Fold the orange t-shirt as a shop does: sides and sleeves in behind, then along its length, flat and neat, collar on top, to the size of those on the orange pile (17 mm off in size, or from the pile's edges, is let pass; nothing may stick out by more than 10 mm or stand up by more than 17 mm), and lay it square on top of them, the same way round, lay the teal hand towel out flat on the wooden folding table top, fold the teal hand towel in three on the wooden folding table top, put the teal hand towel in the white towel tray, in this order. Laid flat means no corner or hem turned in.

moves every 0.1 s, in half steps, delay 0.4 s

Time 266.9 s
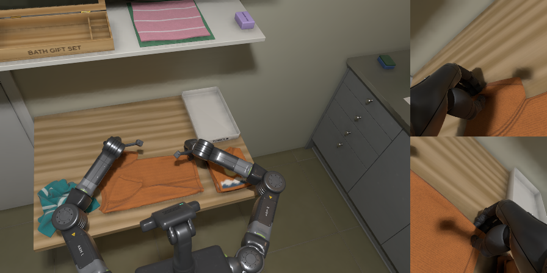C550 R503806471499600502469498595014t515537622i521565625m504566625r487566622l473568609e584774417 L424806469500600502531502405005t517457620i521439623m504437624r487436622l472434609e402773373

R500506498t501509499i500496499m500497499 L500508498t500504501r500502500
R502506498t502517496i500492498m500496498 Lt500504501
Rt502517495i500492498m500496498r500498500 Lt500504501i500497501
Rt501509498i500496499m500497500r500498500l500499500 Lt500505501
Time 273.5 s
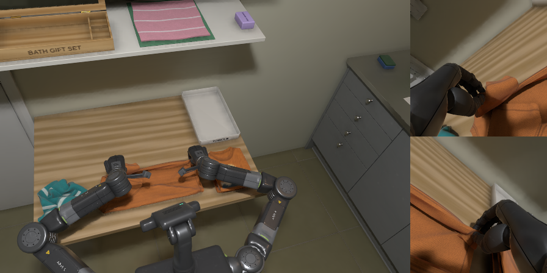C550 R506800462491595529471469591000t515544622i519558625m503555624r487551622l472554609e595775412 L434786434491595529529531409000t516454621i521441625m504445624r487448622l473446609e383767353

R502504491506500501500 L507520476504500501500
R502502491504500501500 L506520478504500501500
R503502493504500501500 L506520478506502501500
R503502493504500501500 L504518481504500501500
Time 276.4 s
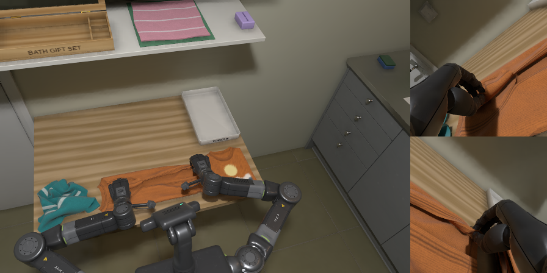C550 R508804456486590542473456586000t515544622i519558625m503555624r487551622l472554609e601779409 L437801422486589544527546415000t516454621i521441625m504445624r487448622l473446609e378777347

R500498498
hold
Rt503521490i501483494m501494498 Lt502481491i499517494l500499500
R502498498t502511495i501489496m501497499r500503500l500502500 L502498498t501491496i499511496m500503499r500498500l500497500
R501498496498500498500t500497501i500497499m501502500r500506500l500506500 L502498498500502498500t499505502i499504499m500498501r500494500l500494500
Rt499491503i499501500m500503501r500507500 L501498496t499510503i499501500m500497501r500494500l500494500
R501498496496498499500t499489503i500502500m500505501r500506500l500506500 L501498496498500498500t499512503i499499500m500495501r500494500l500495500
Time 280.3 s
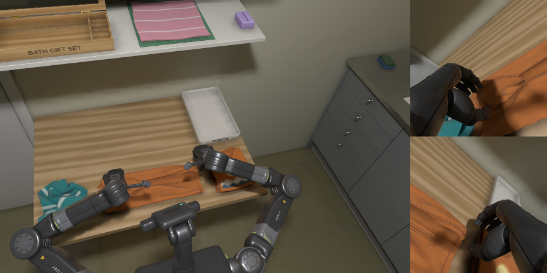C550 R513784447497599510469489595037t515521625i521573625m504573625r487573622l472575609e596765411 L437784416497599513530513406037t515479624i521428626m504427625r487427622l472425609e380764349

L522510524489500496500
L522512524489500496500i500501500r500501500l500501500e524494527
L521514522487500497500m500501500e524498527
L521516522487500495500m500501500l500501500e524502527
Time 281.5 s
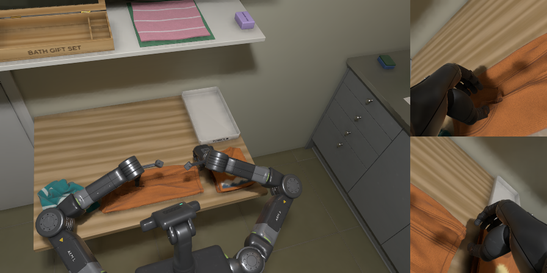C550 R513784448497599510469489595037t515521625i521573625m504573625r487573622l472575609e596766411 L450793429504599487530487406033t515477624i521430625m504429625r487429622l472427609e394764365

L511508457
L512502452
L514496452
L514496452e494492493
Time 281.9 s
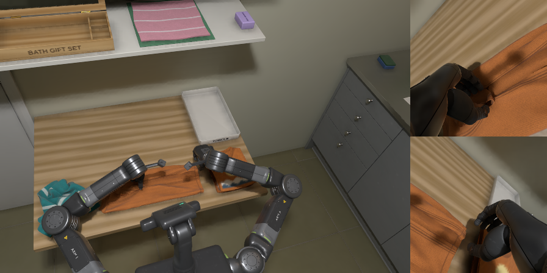C550 R513784448497599510469490595037t515521625i521573625m504573625r487573622l472575609e596766411 L452800429506598480530479407031t515476624i521431625m504430625r487430622l472428609e396768368

L513492456
L510488463500502500500t500501500i500498500m500499500r500499500l500499500
L504478472504506501500
L498468482507510503500t500502500i500498500m500498500r500498500l500498500
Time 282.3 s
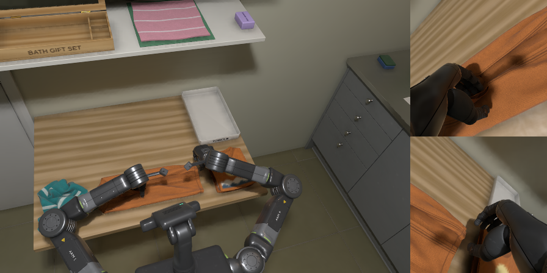C550 R513784448497599510469489595037t515521625i521573625m504573625r487573622l472575609e596766411 L455801420506598481530480407031t515476624i521431625m504430625r487430622l472428609e394769366

L496458489509512502500
L494454491509512502500i500499500m500498500r500498500l500498500
L493458495509512502500t500501500r500499500
L494462499509512502500t500501500i500499500r500499500
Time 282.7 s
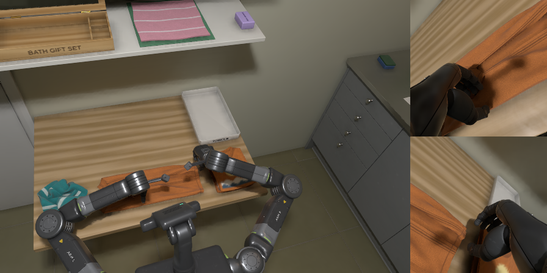C550 R513784448497599510469490595037t515521625i521573625m504573625r487573622l472575609e597766411 L457798414505598482528481406033t515477624i521429625m504429625r487429622l472427609e393767365

L493466504506514501500i500499500
L493468506506514501500t500501500i500499500m500499500r500499500l500499500
L491470508506512501500t500501500i500499500
L494472510508510500500t500501500i500499500
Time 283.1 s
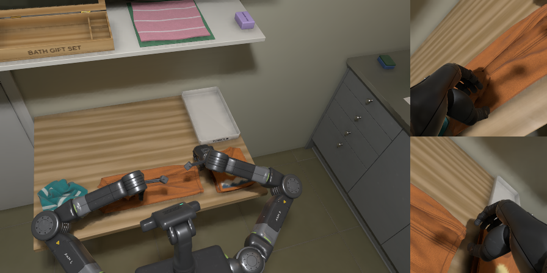C550 R513784448497599510469489595037t515521625i521573625m504573625r487573622l472575609e597766411 L456790413502599488520487403036t515479624i521428626m504427625r487427622l472425609e391764363

L492476510506510501500t500501500
L494480510504510501500
L495486505
L498492502502502500500
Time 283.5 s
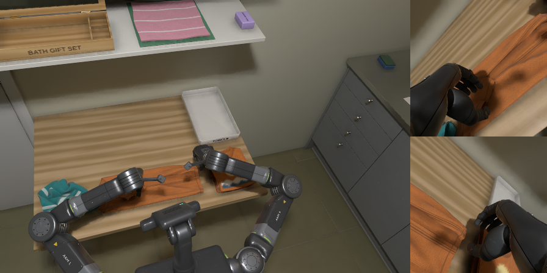C550 R513784448497599510469489595037t515521625i521573625m504573625r487573622l472575609e596766411 L454785415501600492512492401038t515480624i521427626m504426625r487426622l472424609e390762361

hold
hold
hold
R485498495500504500500i500499500m500499500r500499500l500499500 L496500509500508498500
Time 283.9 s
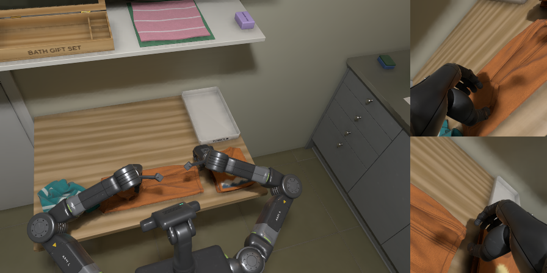C550 R513784448497599510469489595037t515521625i521573625m504573625r487573622l472575609e596766411 L453782417500600494506494400039t515480624i521426626m504426625r487426622l472424609e390761360

R468498493498506502500e470488515 L490500521501516496500
R449498493497510505500 L484502532501522494500
R443496492497510505500m500501500l500501500 L481502537501524494500
R437498491497512505500m500501500l500501500 L479502543501528494500
R432498490497514505500i500501500r500501500 L478502548503532493500
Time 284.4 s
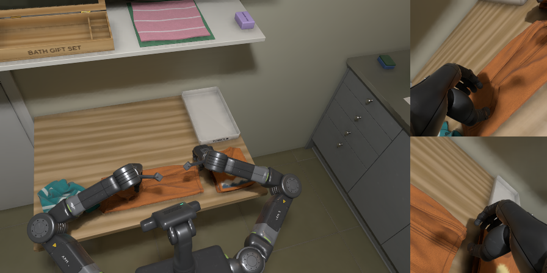C550 R512784447497599510471490595036t515521625i521572625m504572625r487573622l472575609e596765411 L453782418501600494503494400039t515480624i521426626m504426625r487426622l472424609e389762360

R426496489495516507500 L476502550502534491500e498520502
R424496488495516507500t500499500 L477502552502536491500
R424498488495514507500 L477502552502536491500
R424498490495514507500i500501500m500501500r500501500l500501500 L479502554502536491500
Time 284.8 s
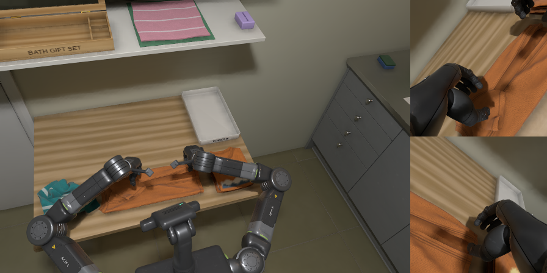C550 R500784446494600508478491597036t515521625i521572625m504573625r487573622l472575609e586763416 L449782426504600494486495401039t515480624i521426626m504426625r487426622l472424609e388766360

R428498489495514507500 L478502552502534491500
R430498491497514507500 L480502551503534493500
R434498490497514507500 L482502547503532493500
R441498490497512505500 L483500543501530494500
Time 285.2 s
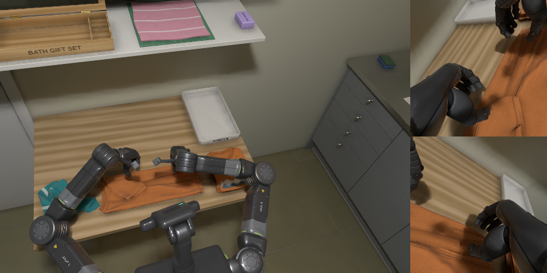C550 R485784444490599505488494599037t515521625i521573625m504573625r487573622l472575609e571761420 L445783437508599493463497407039t515480624i521426626m504426625r487426622l472424609e389769361

R449498491497510505500 L485500536501524496500
R459498492497508505500 L490500529501520496500
R476496495 L493498516502512498500
R491496498 L499498504
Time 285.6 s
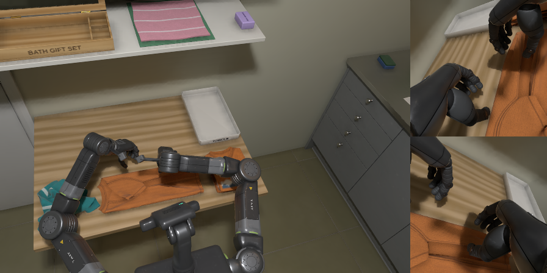C550 R472784442487599504498496600038t515520625i521574625m504574626r487574622l472576609e556759421 L441784447512599492443500418039t515480624i521426626m504426625r487426622l472424609e394772367

hold
R502498498
hold
R502498500500502500500
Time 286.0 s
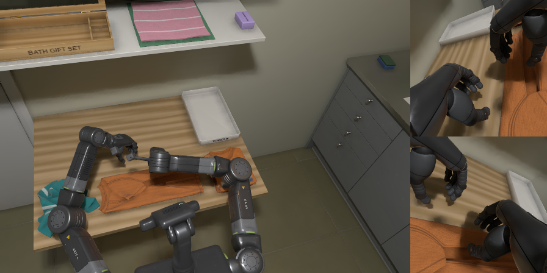C550 R464784441485599502503498600038t515520625i521574625m504574626r487574622l472576609e548758421 L438785452514599490434502425039t515480624i521426626m504426625r487426622l472424609e400771371

R502498500
L502496500
hold
hold
hold
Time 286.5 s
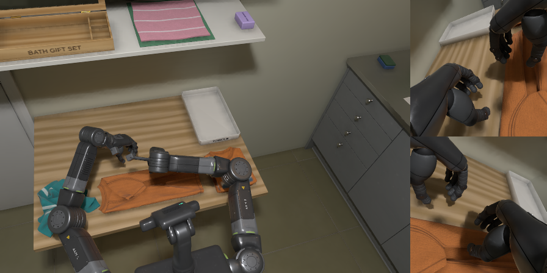C550 R464784441485599502503498600038t515520625i521574625m504574626r487574622l472576609e547758420 L439785452513599491434502425039t515480624i521426626m504426625r487426622l472424609e400771371

hold
B500503495
B500509485
B499517473
B499524463
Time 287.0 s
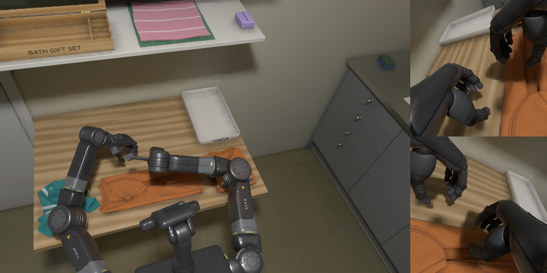C550 R464784442485599502503498600038t515520625i521574625m504574626r487574622l472576609e547758420 L439784452513599491434502425039t515480624i521426626m504426625r487426622l472424609e400771372

B499529454
B500535445
B500540437
B500544430
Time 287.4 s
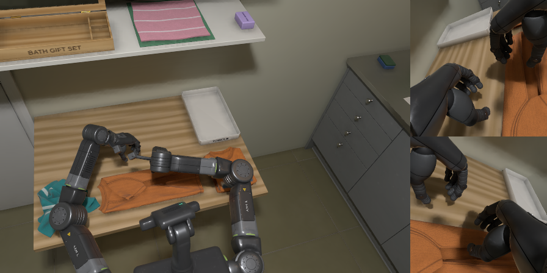C550 R467784442485599503507498600038t515520625i521574625m504574626r487574622l472576609e549758418 L442784454513599490431502428039t515480624i521426626m504426625r487426622l472424609e400771375

B500546425
B500549421
B500550419
B501551418
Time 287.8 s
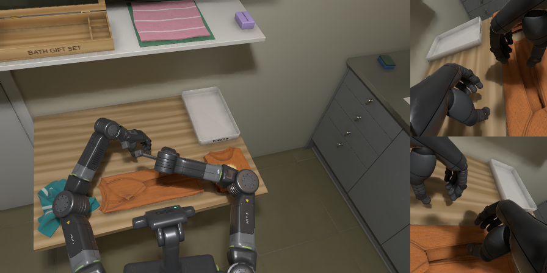C550 R476784443485599505523498597038t515520625i521574625m504574626r487574622l472576609e553758406 L453784458511599488420502440039t515480624i521426626m504426625r487426622l472424609e400771387

R500498498 B501551419
B500550421
B500547425
B500544430
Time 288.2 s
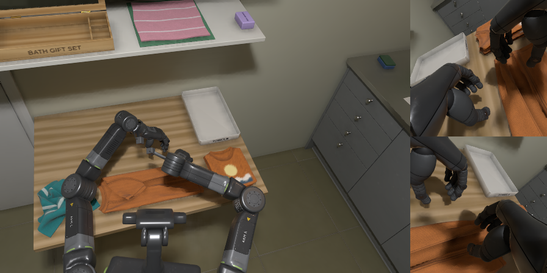C550 R488784442487599508542498591038t515520625i521574625m504574626r487574622l472576609e557758388 L469784461509599486410502457039t515480624i521426626m504426625r487426622l472424609e403771404

B500540436
B500535444
B500529454
B499523463
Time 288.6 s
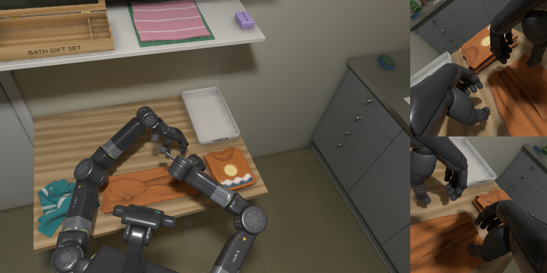C550 R503784437489599511564498577038t515520625i521574625m504574626r487574622l472576609e556758369 L489784461505599484402502482039t515480624i521426626m504426625r487426622l472424609e410771421

B499516473
B499510483
hold
hold
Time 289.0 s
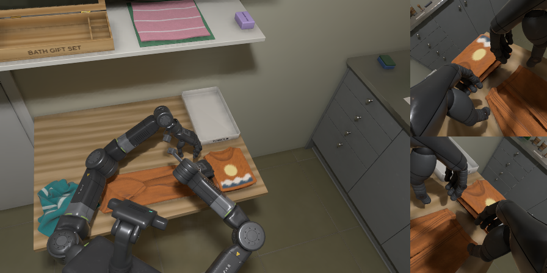C550 R512784432492599513576498565038t515520625i521574625m504574626r487574622l472576609e553758356 L503784458502599484400502499039t515480624i521426626m504426625r487426622l472424609e418771432

hold
hold
hold
R500510500 L500510498
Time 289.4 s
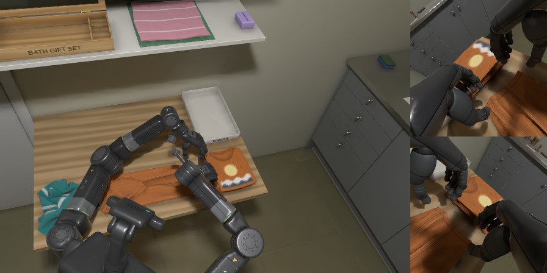C550 R515784429492599513580498561038t515520625i521574625m504574626r487574622l472576609e552758352 L507784456501599484400502504039t515480624i521426626m504426625r487426622l472424609e421770435

R500526502 L502524500500502500500
R502540502500502500500 L504540499
R502546502 L504546499502504500500
R502548500 L503548497
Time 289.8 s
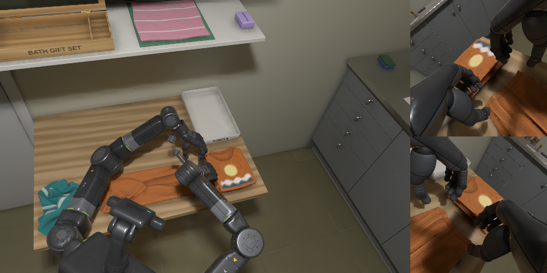C550 R515784429492599513579498561038t515520625i521574625m504574626r487574622l472576609e552758352 L507784456501599484400502504039t515480624i521426626m504426625r487426622l472424609e421771435

R500548500 L500548498
R500544498 L500544498
R500536498 L498536498
R500520498500502500500 L500520498
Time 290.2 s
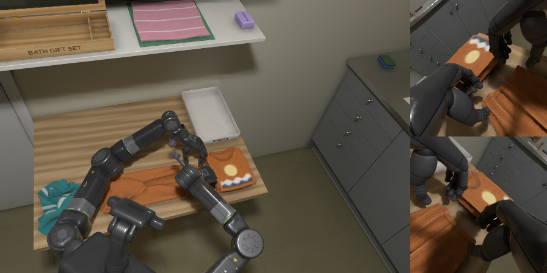C550 R516792430492599513580498560038t515520625i521574625m504574626r487574622l472576609e552761352 L508792456501599484400502506039t515480624i521426626m504426625r487426622l472424609e420775435

R500506498
hold
hold
hold
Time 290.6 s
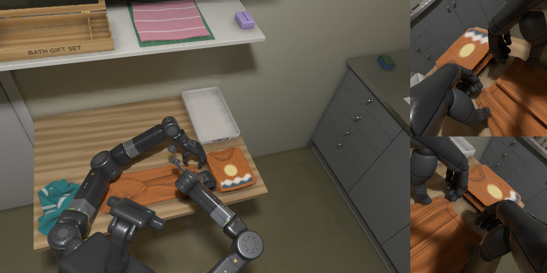C550 R516801430492599513580498560038t515520625i521574625m504574626r487574622l472576609e553766352 L508801456501599485400502506039t515480624i521426626m504426625r487426622l472424609e419780435

hold
R500502498 L500500498
R500506498 L500504498
R500508498 L500508498
R500508498 L499508496
R500508498 L499508496
R499508496 L499508496
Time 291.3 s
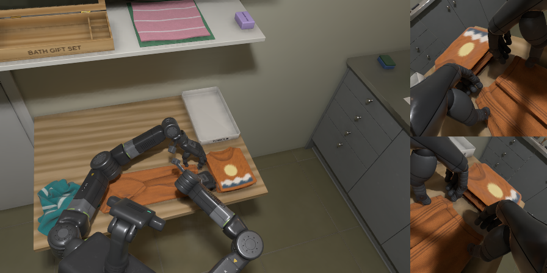C550 R516801430492599513580498559038t515520625i521574625m504574626r487574622l472576609e553767352 L508801456501599485400502506039t515480624i521426626m504426625r487426622l472424609e418781435

R500506498 L500508498
R500508498 L500508498
R500508498500500502500 L500508498
R500508498 L500508498
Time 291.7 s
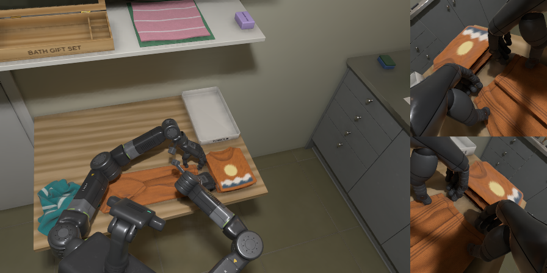C550 R516804430492599513580498559038t515520625i521574625m504574626r487574622l472576609e553768352 L508803456501599485400502506039t515480624i521426626m504426625r487426622l472424609e418782435

R500498498500500500500t500499500 L500498498
Lt500501500
hold
hold
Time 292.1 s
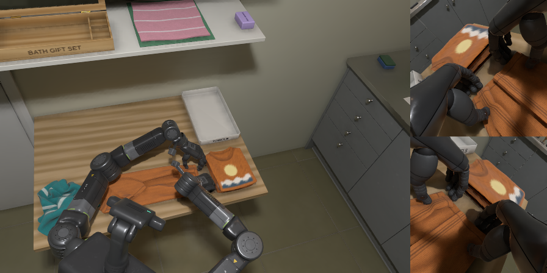C550 R516805430493599513580498559038t515520625i521574625m504574626r487574622l472576609e554769352 L508805456501599485400502506039t515480624i521426626m504426625r487426622l472424609e418783435

L499498496500500500500
Rt500498499 L500498498
hold
L500500498
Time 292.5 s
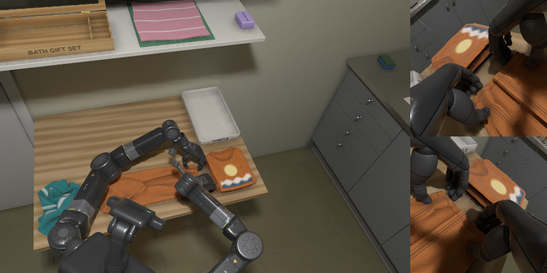C550 R516805430492599513580498560038t515520625i521574625m504574626r487574622l472576609e554769352 L508805456501599485400502506039t515480624i521426626m504426625r487426622l472424609e418783435

R500500498t500499500 L499502496500500500500t500501501
R500502498
R500504498 L499504496
Rt500500501
Ri500498500m500499500r500499500l500499500 L500506498t500499500i500502500m500501500r500501500l500501500
R500504500t500502501r500495500l500495500
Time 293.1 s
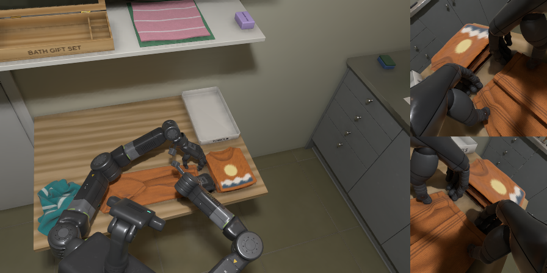C550 R515806430492599513580498560040t515519624i521574625m504574626r487574622l472576609e554769352 L508805456501599484400502506039t515480625i521426626m504426625r487426622l472424609e418783435

Rt501510498i500494499m500496499r500493500l500493500
Rt501517496i500491498m500494498r500494500 Lt501499500m500501500
Rr500496500l501496500 Lt501497500i500502500m500502500r500502500l501501500
R502504498502500500500t500509498i500495499m500496499r500497500l501497500 Lt501494499i500503500m500501500r500507500l501507500
R502502498t500501501m500498501r500497500l500497500 Lt501488498i500506499m500502499
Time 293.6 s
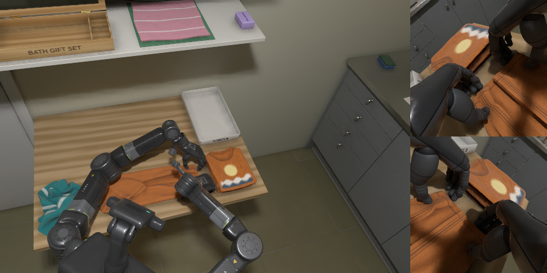C550 R515806430492599513580498560037t515520624i521572625m504573625r487571622l472573609e554769352 L508805456500599484400501506037t514480625i521428626m504427625r487427622l472425609e418783435

Rt500496502i500500501r500497500l500497500 Lt501485497i500507498m500503499r500505500
R500504498t499495502i500501501r500496500l500497500 Lt500490498i500505499l500502500
R500504498m500499501r500496500l500497500 Lt499497500i500501500m500502500r500502500l500502500
Rt499495502 Lt499502501r500502500l500503500
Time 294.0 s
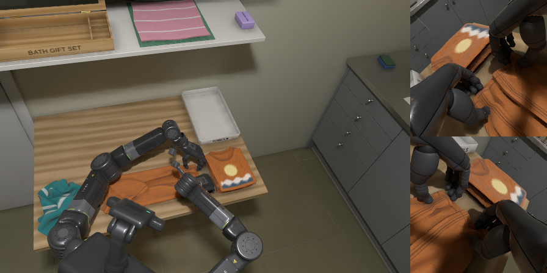C550 R515806430492599514580498560015t516535621i521563624m504567624r487566622l473567609e554769352 L508805456500599484400501506033t515477624i521430626m504429625r487431622l473429609e419783435

Rr500498500l500498500 L500504498t499503501r500502500
Rt499495501m500499500 Lr500502500l500502500
Rt499495501i500500501r500499500 Lt499503501i500499501
Rr500499500l500499500 L500506498
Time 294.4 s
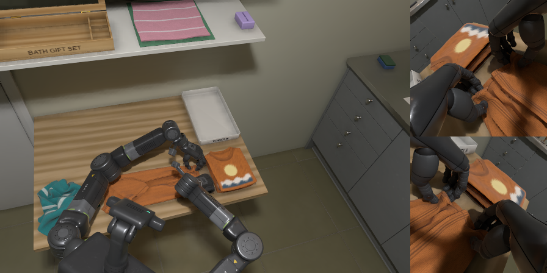C550 R516806431492599514580498560016t516534622i521564624m504566625r487562622l472564609e554770352 L508806456500599484400501506020t516468623i521435624m504431624r487434622l473432609e418783435

Ri500501500r500501500l500501500 Lt499504501r500499500l500499500
Rt499494501i500502500m500502500r500505500l500505500 Lt499505501i500499500m500500501r500496500l500496500
Rt499493501i500504500m500503500r500508500l500508500 Lt499506501i500498500r500494500l500494500
Rt499492501m500504500r500508500l500508500
Rt499491502 Lt499507501i500498500
Rt498494502i500499500m500501501r501500500l500500499 Lt499505501i500501500m500502500r500501500l500501500
Rt499500501i500498500r500494500l500494500 Li500501500m500501500
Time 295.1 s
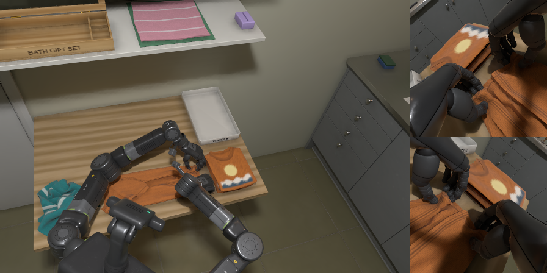C550 R516806431492599514580498560019t516532623i521566625m504565625r487563622l472565610e554770352 L508806456501599484400502506022t516470623i521433625m504431625r487435622l473433609e418783435

Rt500506499i500495499m500497500 Lt499499500i500503499m500502499r500506500l500506500
Rt500510498i500493499m500496499r500495500l500496500 Lt500494499i500505499m500502499
Rm500496499l500498500 L498506498t500492499i500506499m500503499r500504500
Rt500509498i500495499m500496499r500498500l500498500 Lt501485496i500508498m500505499
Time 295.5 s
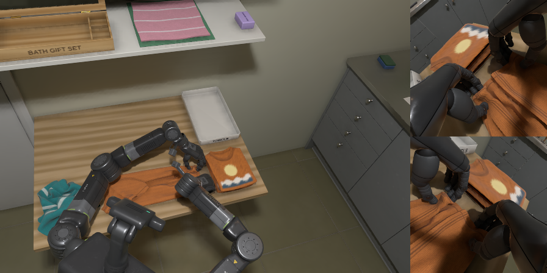C550 R516806431492599514580498560023t516530623i521567625m504568625r488568622l472570609e554770352 L508806456501599484400502506024t516471623i521432625m504432626r487432622l473430609e418783435

Rt500507498i500496499m500496500r500498500l500497500 Lt501479493i499511497m500507498r500502500l500502500
Rt500506498i500496498m500496499r500497500 Lt501481493i499510497m500507498r500503500l500503500
Rt499502500i500497500m500497500r500496500l500497500 L500504498t501488496
Rt499499501i500499500m500499500 Lt501492497i500507498r500503500l500503500
